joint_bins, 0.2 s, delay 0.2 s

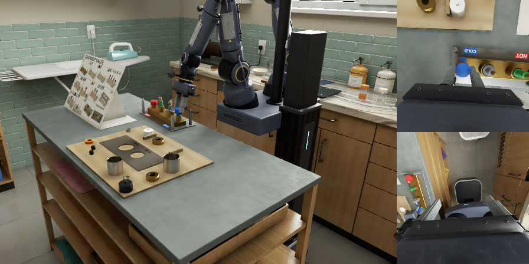R joints -50 31 0 74 -13 90 51, 371 70 346, 0 0 -100, 0 -100 0, 110. L joints 80 -5 33 145 -67 23 99, 186 413 85, 2 29 -96, 100 -7 0, 34. Torso joints 561. Base. Camera -947 1272 563, 70 -60 -38, -65 -76 1

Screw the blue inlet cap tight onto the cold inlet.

128 128 128 128 128 128 128 255 129 130 128 128 122 128 132 55 128 128 128 128
